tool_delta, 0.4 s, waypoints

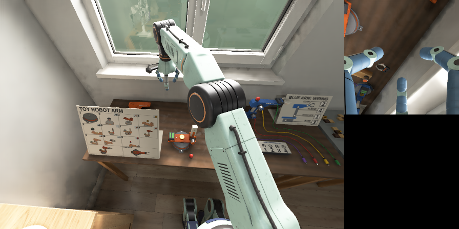R -25 417 558, 1 99 13, 4 -13 99, 64, tips 0 -40 146, 34 20 146, -34 20 146. Base. Camera 724, 0 78 63, 100 0 0

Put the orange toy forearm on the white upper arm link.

R499500500500500500501t500500500i500500500m500500500 B520569500
